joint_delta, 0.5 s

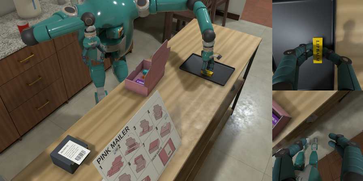R joints 99 69 -51 131 -82 101 -5, 387 -164 169, 17 -1 -99, 0 -100 1, 60, tips 0 -39 146, 12 38 147, -12 38 147. L joints 80 91 -71 89 -89 69 -43, 521 497 25, 15 8 -98, 47 -88 0, 19, tips 0 19 145, 12 -18 146, -12 -17 147. Torso joints 434. Base. Camera 1531 -335 995, -69 25 -68, 34 94 0

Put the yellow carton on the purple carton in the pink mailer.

R500500500500500500500501t500500500i500500500m500500500 L533564531592518574544486t500492497i500506498m500509497 B500500500
